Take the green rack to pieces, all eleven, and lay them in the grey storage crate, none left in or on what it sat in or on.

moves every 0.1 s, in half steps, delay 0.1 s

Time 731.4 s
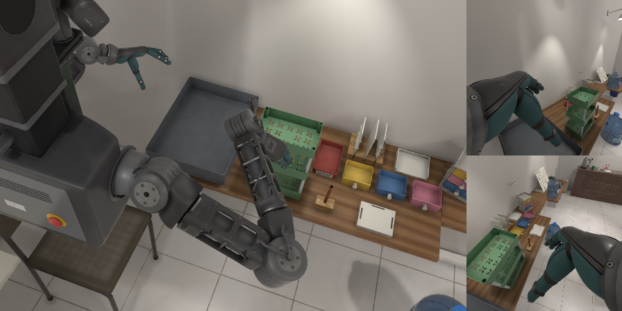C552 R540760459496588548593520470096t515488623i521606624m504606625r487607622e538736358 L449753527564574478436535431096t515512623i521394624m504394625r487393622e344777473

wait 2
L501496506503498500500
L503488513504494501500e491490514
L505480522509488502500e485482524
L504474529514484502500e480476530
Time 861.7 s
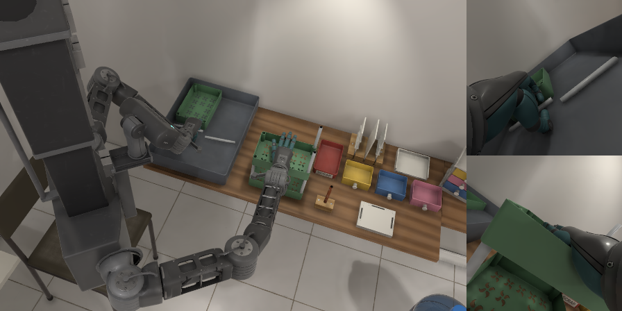C552 R567847517518585550526447580030t555604575i527645596m504653602r482645598e521802391 L481872567509591541471542414011t517473605i518437608m506457574r490460566e393798559

Ri500490511
Li499495501
Ri499489512 Lt502509501
Rr500499501 Lt502508500
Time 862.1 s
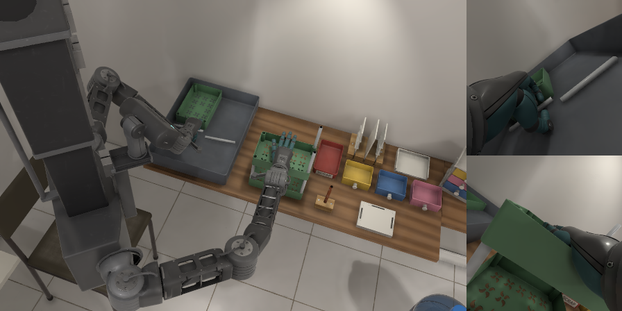C552 R567847517518584551526446580031t555604575i527645595m504653602r482644598e521803391 L481872567509591541470542414012t517474605i518436608m506457574r490460566e393798559

Ri499488512 Lt503508500
Lt503508500
Rr500500501 L490516496501498501500t503508501
Ri499488511 Lt503508501
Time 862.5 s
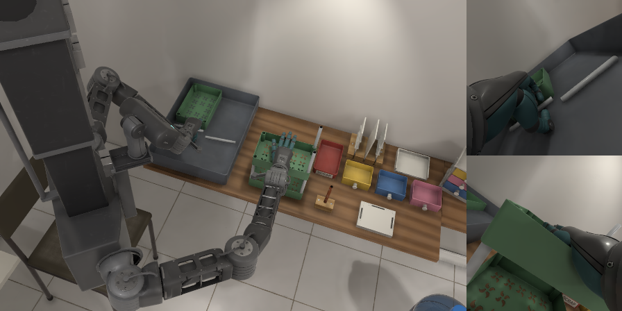C552 R567847517517585550526447580030t555604575i527644597m504653602r482644598e521803391 L481872567509591541470542414013t518474604i517435608m506457574r490460566e393798559

Rr500499501 Lt503508501
Rr500497503
Ri500489511r500495505 Li500497501
Rr500494506
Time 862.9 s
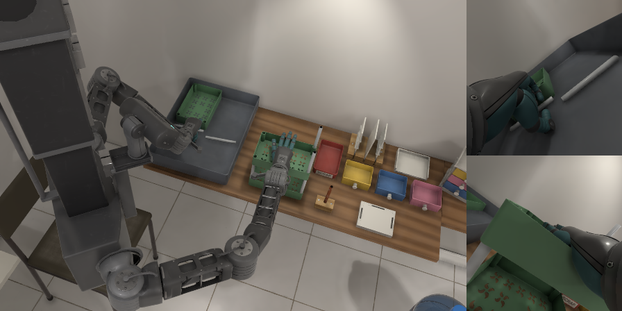C552 R568847517518584551526446580029t555604575i527642598m504653602r482646596e521803391 L481872567509591541471542414013t520474604i518435608m506457574r490460566e394798559

Rr500498502 Li499498501
Ri499491509r500494505
Ri499492508r500498501
Rr500494505 Lt501508501
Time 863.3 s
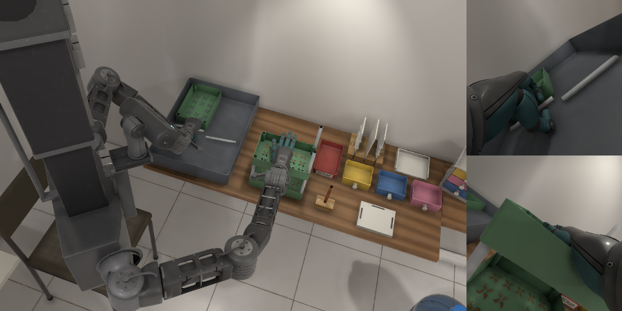C552 R568847517519584551526445580029t555604575i527642599m504653602r483645598e521802391 L481872567509591541471542414013t520474604i517435608m506457574r490460566e394798559

Ri499492508r499498500
Ri499493507r500494504 Li500498500
Rr499498499
Rr499501497
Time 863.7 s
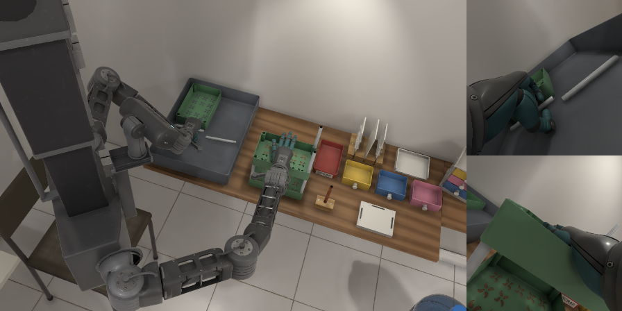C552 R568847517518584550526446580030t555604575i527643597m504653602r483642599e521802391 L481872567509591541471542414013t521474604i518435608m506457574r490460566e394798559

Rr499503496
Rr500501499
Rr501502500
Li499498501
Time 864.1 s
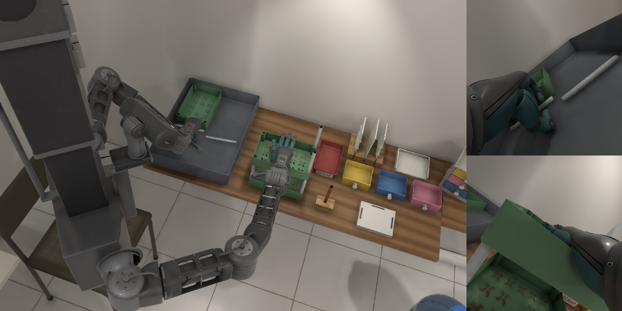C552 R567848517517585550526447581030t555604575i527644596m504654602r482644596e521803391 L481872567509591541471542414013t521474604i518435608m506457574r490460566e394798559

Rr500500502
hold
Ri499490510
Rr500499501
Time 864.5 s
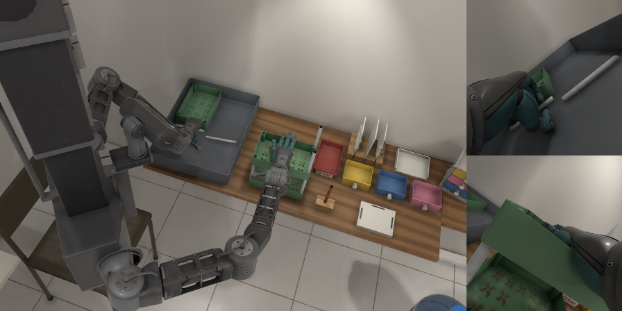C552 R567848517517585550526447581030t555604575i527644596m504654602r482646596e521803391 L481872567509591541471542414013t521474604i518435608m506457574r490460566e394798559

hold
hold
Rm500499501r500498502
Ri499490510
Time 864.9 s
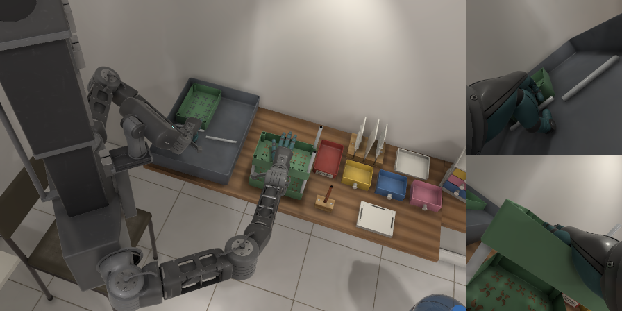C552 R567848517517585550526447581030t555604575i527644596m504654602r482646596e521803391 L481872567509591541471542414013t521474604i518435608m506457574r490460566e394798559

hold
hold
Ri499490511r501499501
hold
